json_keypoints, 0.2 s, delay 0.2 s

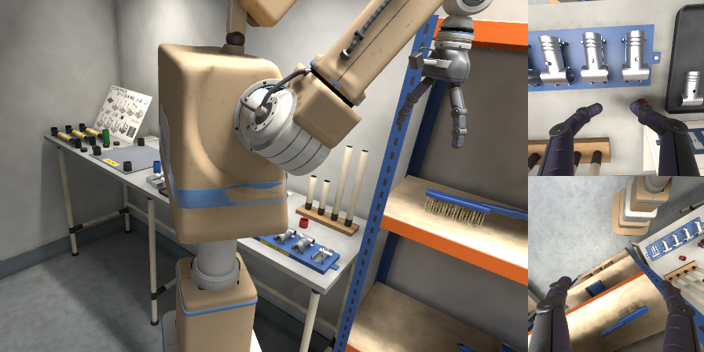R 364 -187 532, 0 0 -100, 0 100 0, 126, tips 0 -74 146, 0 74 147. L 297 346 98, 0 0 -100, -54 84 0, 40, tips 0 29 146, 0 -28 146. Base. Camera -172 -676 670, 35 85 -39, 94 -34 10
{"right": {"points": [364.2, -187.5, 652.5, 364.0, -260.5, 532.5, 364.0, -114.4, 532.5], "thumb": [0.0, -74.4, 146.1], "index": [0.0, 73.6, 146.7]}, "left": {"points": [296.3, 345.3, 217.9, 280.3, 371.0, 97.9, 312.8, 320.6, 97.8], "thumb": [0.0, 28.8, 145.7], "index": [0.0, -27.7, 146.4]}, "base": [0.0, 0.0, 0.000]}

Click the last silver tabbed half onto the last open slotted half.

{"right": {"points": [364.1, -187.2, 652.6, 363.9, -260.2, 532.5, 363.9, -114.1, 532.6]}, "left": {"points": [256.2, 435.1, 218.6, 239.5, 460.6, 98.7, 272.7, 410.2, 98.6], "thumb": [0.0, 28.3, 145.9], "index": [0.0, -27.1, 146.2]}}
